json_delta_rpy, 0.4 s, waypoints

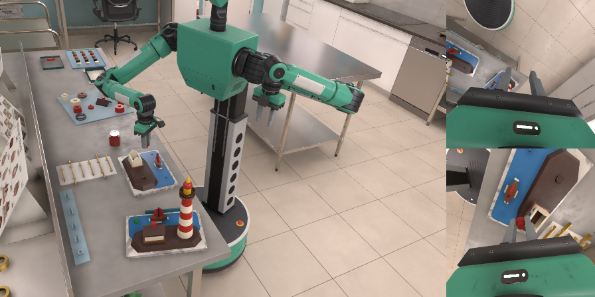R 452 -42 126, 1 0 -100, 97 26 1, 19. L 306 451 410, 0 -2 -100, 1 100 -2, 40. Base. Camera 1384 1017 1085, -68 -47 -56, -62 78 10

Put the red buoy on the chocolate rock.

{"right": {"position": {"x": 7.4, "y": 121.1, "z": -24.1}, "rotation": {"roll": 0.3, "pitch": -0.2, "yaw": -0.2}, "grip": 0.00}, "left": {"position": {"x": 0.0, "y": -0.2, "z": 0.0}}, "base": {"forward": -0.2, "left": -0.2, "turn_left": 0.0}}
